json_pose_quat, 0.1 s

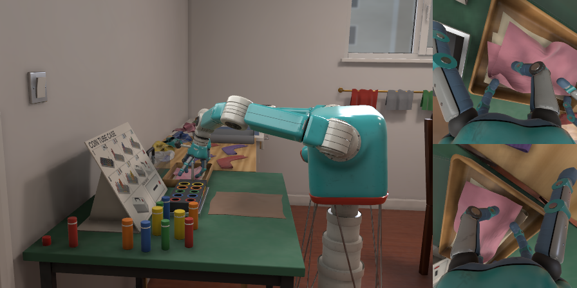R 635 -186 44, 18 2 -98, -98 8 -18, 30, tips 0 -22 123, 93 0 111, 0 22 123, -93 0 112. L 598 8 51, 27 -2 -96, 94 -22 27, 34, tips 0 24 123, 96 0 108, 0 -24 123, -95 0 109. Base. Camera 84 1556 481, 25 -95 -19, -97 -26 1
{"right": {"position": [0.635, -0.186, 0.044], "rotation": [0.077, -0.675, 0.732, -0.054], "gripper": 0.030, "thumb": [0.000, -0.022, 0.123], "index": [0.093, 0.000, 0.111], "middle": [0.000, 0.022, 0.123], "ring": [-0.093, 0.000, 0.112]}, "left": {"position": [0.598, 0.008, 0.051], "rotation": [0.092, 0.774, 0.618, 0.103], "gripper": 0.034, "thumb": [0.000, 0.024, 0.123], "index": [0.096, 0.000, 0.108], "middle": [0.000, -0.024, 0.123], "ring": [-0.095, 0.000, 0.109]}, "base": [0.000, 0.000, 0.000]}

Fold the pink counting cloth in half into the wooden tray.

{"right": {"position": [0.632, -0.187, 0.046], "rotation": [0.073, -0.675, 0.732, -0.051], "index": [0.096, 0.000, 0.108], "ring": [-0.096, 0.000, 0.108]}, "left": {"position": [0.595, 0.006, 0.053], "gripper": 0.035, "thumb": [0.000, 0.023, 0.123], "index": [0.095, 0.000, 0.109], "middle": [0.000, -0.024, 0.124], "ring": [-0.096, 0.000, 0.109]}}
